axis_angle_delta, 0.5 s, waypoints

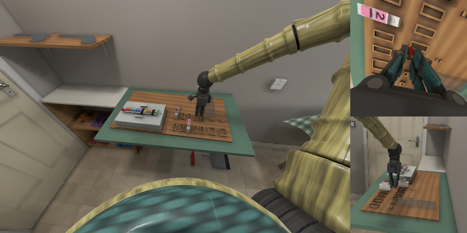R 634 -286 98, 0 -1 -100, 94 -34 0, 16. Base. Head -12 46. Camera 129 -17 628, 68 -14 -72, -21 -98 0

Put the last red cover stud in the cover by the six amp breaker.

position: 4.7 19.2 3.2; rotation: 0.76 -0.16 -0.63 0.6; gripper: 0.0
base: 0.0 0.0 0.0
